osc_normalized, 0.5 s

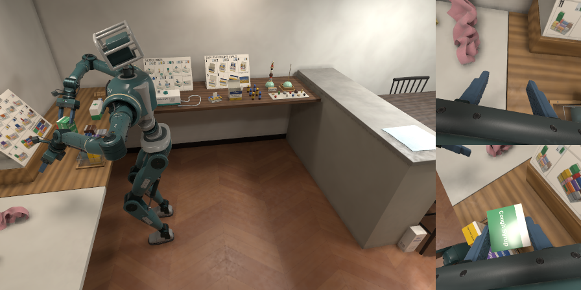R 400 36 1049, 21 57 -79, 94 -35 1, 57. L 411 349 994, 63 -9 -77, -14 -99 0, 66. Base. Camera -227 1397 1776, -14 -80 -58, -99 16 1

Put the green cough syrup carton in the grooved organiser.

[-0.340, 0.412, -0.005, 0.003, 0.014, 0.482, 0.15, 0.000, 0.000, 0.000, 0.000, 0.000, 0.000, -0.20, 0.000, 0.000, 0.000]
